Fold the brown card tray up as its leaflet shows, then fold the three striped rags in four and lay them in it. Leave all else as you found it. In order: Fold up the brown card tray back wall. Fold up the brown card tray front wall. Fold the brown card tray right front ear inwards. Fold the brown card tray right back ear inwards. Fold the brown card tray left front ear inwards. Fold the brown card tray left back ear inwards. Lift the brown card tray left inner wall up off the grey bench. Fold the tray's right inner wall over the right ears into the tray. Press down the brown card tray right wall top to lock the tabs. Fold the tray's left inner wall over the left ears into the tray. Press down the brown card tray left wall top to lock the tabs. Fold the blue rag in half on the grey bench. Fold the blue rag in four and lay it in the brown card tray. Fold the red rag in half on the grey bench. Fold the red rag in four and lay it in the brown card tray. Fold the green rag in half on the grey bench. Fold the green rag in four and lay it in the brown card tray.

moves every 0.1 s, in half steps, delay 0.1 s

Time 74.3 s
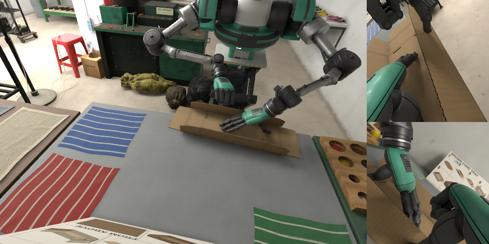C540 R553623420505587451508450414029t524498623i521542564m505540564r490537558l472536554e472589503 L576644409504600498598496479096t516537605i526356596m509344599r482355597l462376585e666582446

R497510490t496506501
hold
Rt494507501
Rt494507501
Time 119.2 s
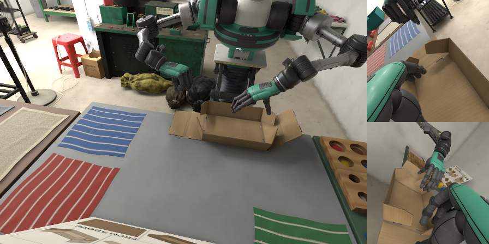C540 R510608428545587479579450465023t515495624i520539615m505529585r492524591l482529592e461576526 L572618407498600501599502483096t515520619i521392623m504392625r487392621l472395602e669567442

R464564522495510486500i499497496m500500494r500499494l503499496e504512532 L496556500498500498500t500492504
R469570518495508486500i500497496m500501495r500500494l503500496 L494556500500500498500t500494502i500506502m500505501
R479566515495506490500i500498496m500502495r500500495l503500496 L496550500500500498500t500499500i500499500m500501500r500501500l500499500
R493554508i500498496m500502496r500500495l503500496 L498538502t500496501m500501500l501500500
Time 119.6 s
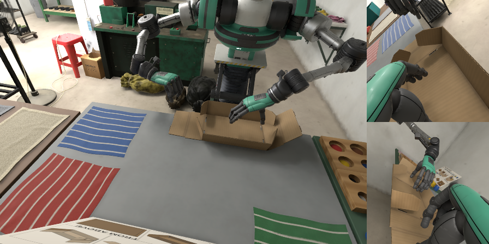C540 R504621432552581473572441463022t515495624i519535610m505529577r492523583l482528587e462579532 L572630408500600501599501483096t515513622i521397625m504395625r487393622l472395602e666571442

R504546502500502500500i500498496m500502496r500501495l503500496 L500526500t500499501i500498499m500499500l501501501
R506542500i500498495m500503496r499501495l502500496 L502524500t500498502m500499500l500501500
R504532500i500498495m500503496r499501495l502500496 L502520500
R502516500i500498495m500503496r499501496l502500495
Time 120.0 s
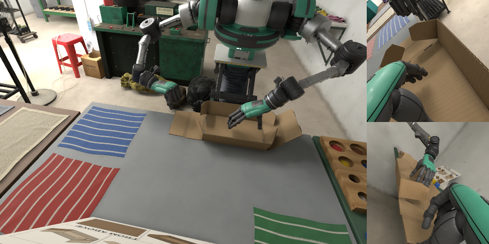C540 R505629432552581472571441462022t515495624i519532605m505532572r492524578l482527583e464583531 L572634408500600501599501483096t515512623i521395624m504394625r487394622l472397603e666573442

Ri500498495m500503496r500502496l503500495
R500500500i499499495m500503496r500502496l503500495
Ri499499495m500503496r499502496l502500495
Ri500499495m500503497r499502496l502500495
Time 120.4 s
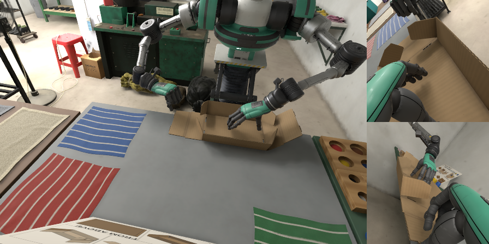C540 R505631432552581473572441462023t515495624i518530597m505537566r492527571l482527576e464584531 L572635408499600501599501483096t515512623i521395624m504394625r487394622l473399604e666573443

Ri500499495m500503497r499502496l502501496
Ri500500495r499503497l502501496
Ri500500495r499503497l502501496 L502498500
Ri500500496m500501500r499503497l502501496
Ri500500495r499503497l502501496
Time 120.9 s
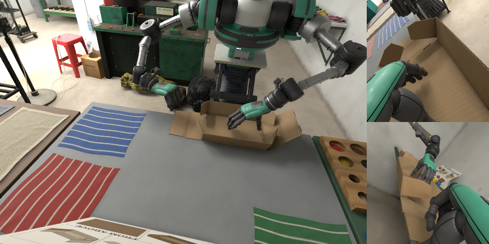C540 R505630432552581473572441462025t515495624i519529590m505540564r491530566l482528571e464584531 L572635408500600501599501483096t515512623i521395624m504394625r487394622l473399604e666573443

Ri500500495r500503497l501501496
Ri500501496r500503497l501502496
R500500500i500501496r499503497l501502496 L500500500
R502510498i500501496r499503497l501502496 L500504500
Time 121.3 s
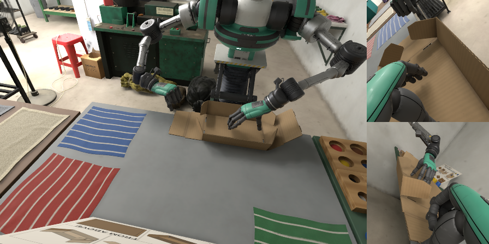C540 R505631432552581473572441462025t515495624i519530584m505540564r491534561l482530566e464584531 L572635407500600501599501483096t515512623i521395624m504394625r487394622l473399604e666573443

R502522498i500501496r499503497l501502496 L500510500
R502528498i500501496l500502496 L500516500
R504528498i500501496l500502496 L500516500
R512518495i501502496l500502497 L500514500
